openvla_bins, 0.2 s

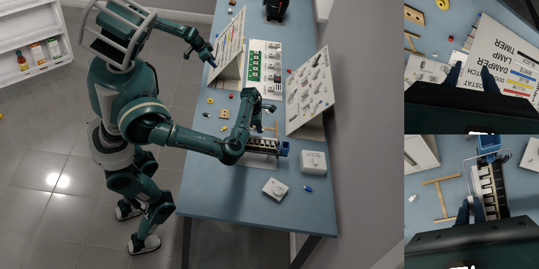R 256 -24 1653, 30 66 69, -13 75 -65, 11. L 59 -365 1878, 53 47 70, -13 -78 62, 44. Base. Camera 1371, 6 -64 -76

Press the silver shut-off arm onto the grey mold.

128 130 131 128 128 128 0 128 128 128 128 128 128 103 128 128 128
